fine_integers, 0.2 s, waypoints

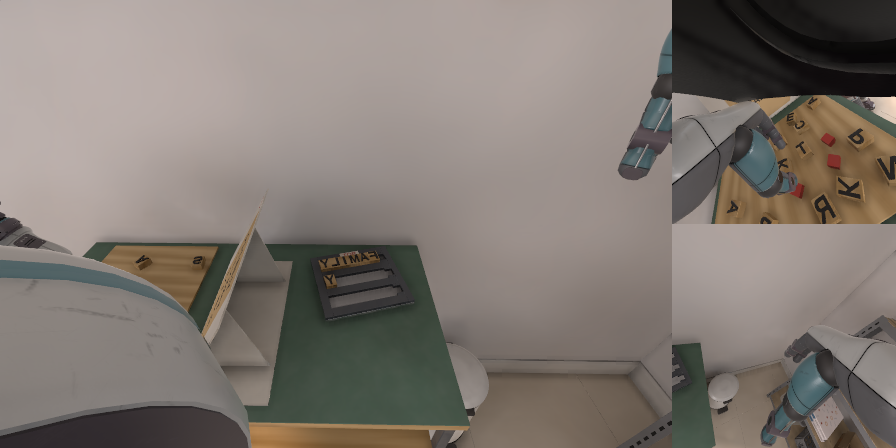R 597 76 1373, 0 0 -100, 100 0 0, 119, tips 21 -14 152, 30 130 154, 6 130 155. L 7 833 933, 5 -4 -100, -67 74 -6, 29, tips 21 -24 153, 22 -92 155, 9 -54 92. Base. Camera 152 65 1495, 53 60 -60, 75 -66 0
59689,7561,137321,22198,22196,-6,11900,2128,-1358,15191,2994,12958,15361,574,13027,15451,686,83281,93285,-11137,28993,-870,2910,2150,-2371,15308,2225,-9207,15487,855,-5436,9243,0,0,0

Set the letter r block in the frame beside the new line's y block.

59690,7588,137365,22196,22192,-13,11900,2125,-1353,15192,2996,12954,15362,572,13023,15453,-3371,86403,90298,-12349,28735,-404,2854,2105,-2396,15308,2223,-9144,15483,854,-5443,9261,3,9,0
